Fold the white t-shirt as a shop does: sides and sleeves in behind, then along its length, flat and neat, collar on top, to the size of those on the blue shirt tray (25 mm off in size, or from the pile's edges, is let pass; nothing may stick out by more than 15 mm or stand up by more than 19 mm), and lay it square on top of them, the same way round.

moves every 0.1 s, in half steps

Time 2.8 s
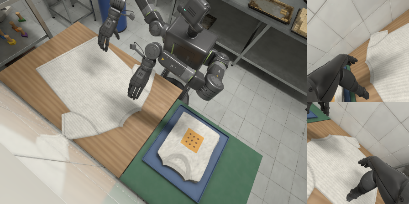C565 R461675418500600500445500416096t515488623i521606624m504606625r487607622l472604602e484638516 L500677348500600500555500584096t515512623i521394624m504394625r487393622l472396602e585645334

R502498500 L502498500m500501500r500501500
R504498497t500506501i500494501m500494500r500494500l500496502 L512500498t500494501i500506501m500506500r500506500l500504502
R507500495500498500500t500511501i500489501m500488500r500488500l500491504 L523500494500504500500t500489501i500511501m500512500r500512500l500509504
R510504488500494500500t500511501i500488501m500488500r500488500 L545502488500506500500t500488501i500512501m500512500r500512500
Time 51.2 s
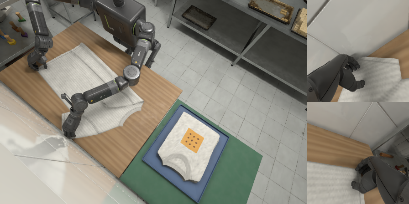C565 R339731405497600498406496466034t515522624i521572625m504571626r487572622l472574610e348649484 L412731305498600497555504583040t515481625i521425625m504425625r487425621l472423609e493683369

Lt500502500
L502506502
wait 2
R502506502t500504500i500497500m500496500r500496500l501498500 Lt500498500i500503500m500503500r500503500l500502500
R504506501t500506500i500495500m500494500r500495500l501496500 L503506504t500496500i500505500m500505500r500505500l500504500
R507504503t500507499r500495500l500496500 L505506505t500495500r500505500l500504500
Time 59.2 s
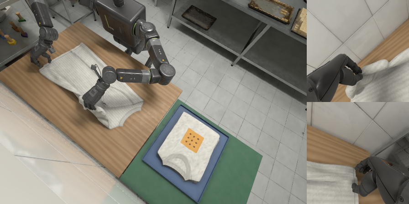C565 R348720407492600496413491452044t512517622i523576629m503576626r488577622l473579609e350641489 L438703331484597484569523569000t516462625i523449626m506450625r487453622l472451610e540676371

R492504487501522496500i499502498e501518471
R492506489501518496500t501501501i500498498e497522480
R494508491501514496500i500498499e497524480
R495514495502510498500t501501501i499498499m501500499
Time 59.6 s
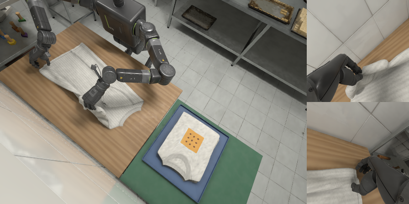C565 R347722404495600498407495464045t514517623i522577626m503576626r488577622l473579609e350645484 L438703331484597484569523569000t516462625i523449626m506450625r487453622l472451610e540676371

R495518495500508500500t501500501
R497522496500506500500
R497524496500506498500
R498520500
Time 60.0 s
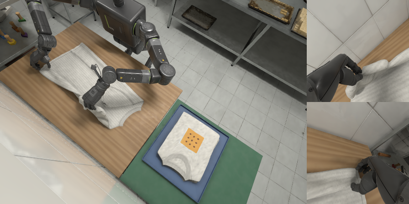C565 R346726403496600499405496470044t515517624i521576626m504576625r488577622l473579609e350648481 L438703331484597484569523569000t516462625i523449626m506450625r487453622l472451610e540676371

R498514500500504500500
R500504502500502500500
hold
R500498502
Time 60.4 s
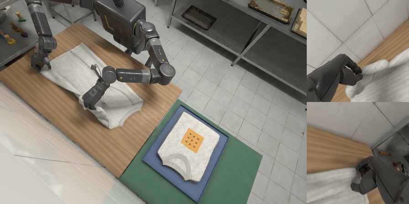C565 R346728403497600499404497472044t515517624i521576626m504576625r488577622l473579609e350649480 L438703331484597484569523569000t516462625i523449626m506450625r487453622l472451610e540676371

hold
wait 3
R499498504
hold
hold
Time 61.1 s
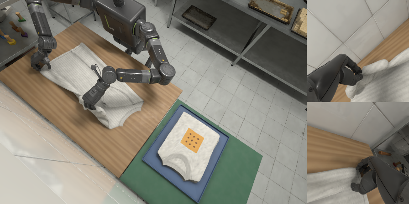C565 R345729403497600499404497471044t515517624i521576626m504576625r488577622l473579609e350649481 L438703331484597484569523569000t516462625i523449626m506450625r487453622l472451610e540676371

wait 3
R500502502
R500504502
R500506502
R500504502
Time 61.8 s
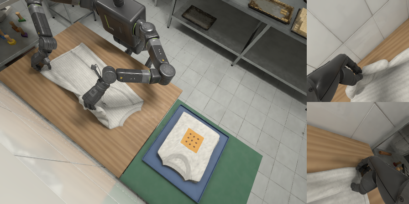C565 R345730403497600499404497471044t515517624i521576626m504576625r488577622l473579609e350649480 L438703331484597484569523569000t516462625i523449626m506450625r487453622l472451610e540676371

R500504502
R500504502
R502504502
R502504502
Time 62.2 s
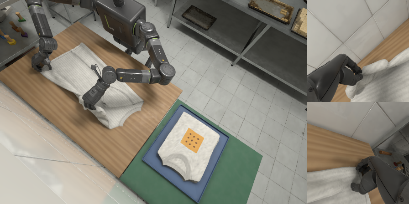C565 R346731403497600499404497472044t515517624i521576626m504576625r488577622l473579609e350650480 L438703331484597484569523569000t516462625i523449626m506450625r487453622l472451610e540676371

R500504502
R500506502
R500506502
R500498502
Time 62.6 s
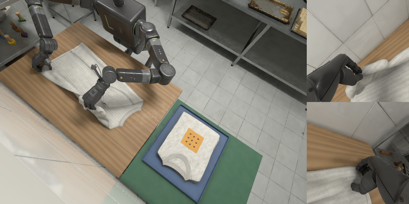C565 R346731403497600499404497471044t515517624i521576626m504576625r488577622l473579609e350650480 L438703332484597484569523569000t516462625i523449626m506450625r487453622l472451610e540676371

hold
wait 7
R500502502
Rt500501500
R500504502
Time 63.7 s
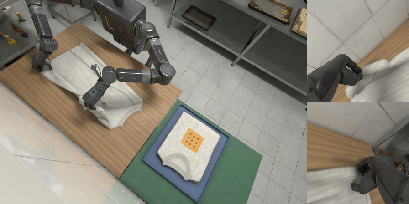C565 R346731403497600499404497471043t515518624i521576626m504576625r488577622l473579609e350650480 L438703331484597484569523569000t516462625i523449626m506450625r487453622l472451610e540676371

hold
hold
Rt501500500
R498504502
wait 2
R500504502t501501500i500498500r500499500l500498500
Rt501505500i500495500m500496500r500495500l500494500
R505504503i500495500
R505506505i500494500m500496500r500495500l500494500
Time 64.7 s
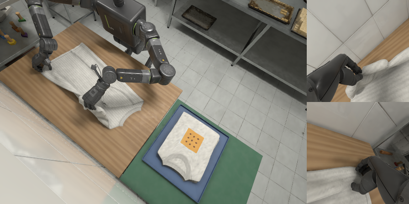C565 R346731403497600499404497471039t515519624i521572626m504573625r488573622l473574609e350650479 L438703331484597484569523569000t516462625i523449626m506450625r487453622l472451610e540676371

R507506505t500504500i500494500m500496500r500495500l500495500
R505504505t500504500i500494500m500496500r500495500l500495500
R507504505t500504500i500494499m500496500r500495500l500495500
R507506505t501504500i500494499m500496500r500495500l500495500
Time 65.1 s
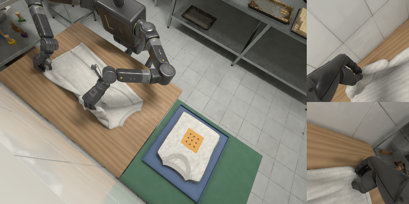C565 R347732403497600499404497471028t515523624i521565625m504569625r488567622l473568609e350650479 L438703331484597484569523569000t516462625i523449626m506450625r487453622l472451610e540676371

R507506505t500504500i500495500m500496500r500495500l500496500
R505504505t501503500m500496500r500495500l500496500
R505504505t501503500i500496500m500496500r500495500l500496500
R505504505t501503501i500495500m500496501r500495500l500496500
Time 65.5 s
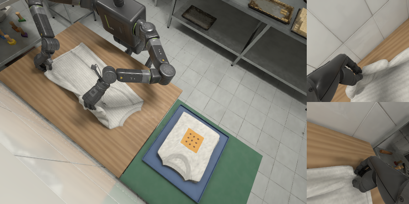C565 R348732404497600499404497471019t515528624i521560625m504564625r488561622l472562609e350650479 L438703331484597484569523569000t516462625i523449626m506450625r487453622l472451610e540676371

R507504505i500495500m500496501r500495500l500496500
R507506505t500503500i500495500m500495500r500495500l500496500
R507506505t500504500i500494500m500494500r500495500l500496500
Rt500504500i500494500m500495500r500495500l500495500
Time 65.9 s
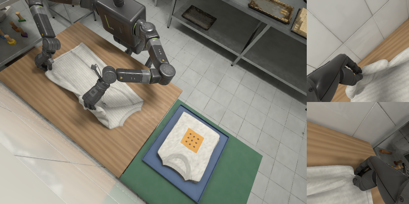C565 R349732404497600499404497471010t515532624i521555626m504559625r488555622l472558609e350650479 L438703331484597484569523569000t516462625i523449626m506450625r487453622l472451610e540676371

R503504504i500494499m500495500r500494500l500495500
Rt500504500i500494498m500495500r500494500l500495500
Rt501505500m500495500l500495500
Rt501505500m500495500
